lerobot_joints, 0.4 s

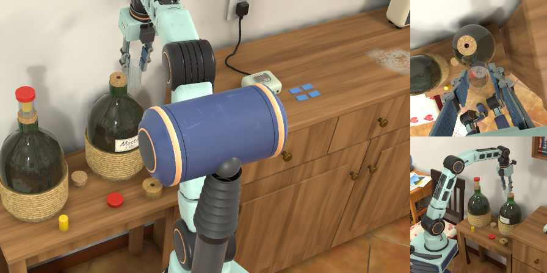R joints 27 26 -4 74 4 71 -12, 542 -286 419, 16 -5 -99, -33 -94 0, 38. Torso joints 237. Base. Camera -465 710 1507, 44 -59 -68, -73 -67 11
{"j1.pos": 27.3, "j2.pos": 26.1, "j3.pos": -4.2, "j4.pos": 73.6, "j5.pos": 4.1, "j6.pos": 70.9, "j7.pos": -12.4, "grip.pos": 28, "t1.pos": 237.2, "forward.pos": 0.0, "left.pos": 0.0, "turn_left.pos": 0.0}

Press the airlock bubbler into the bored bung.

{"j1.pos": 25.9, "j2.pos": 36.7, "j3.pos": -3.7, "j4.pos": 51.7, "j5.pos": 4.2, "j6.pos": 82.1, "j7.pos": -10.0, "grip.pos": 19, "t1.pos": 237.2, "forward.pos": -0.1, "left.pos": 0.1, "turn_left.pos": 0.0}
